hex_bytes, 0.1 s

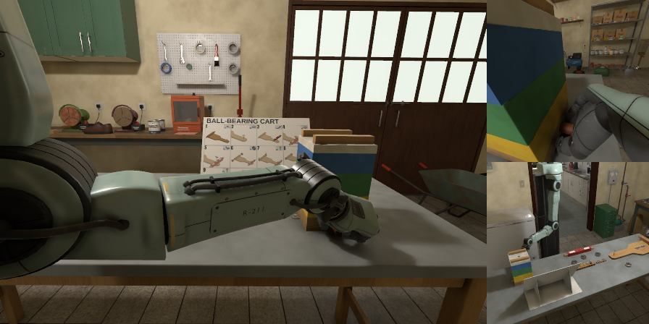R 240 297 488, 2 78 63, 100 0 -3, 25, tips 20 26 148, 20 87 150, 8 52 89, -13 48 80. Camera 325, 0 26 96, 100 -1 0

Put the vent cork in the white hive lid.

80C7C974D80E7D87FAC61800800800800800800800800800800800800
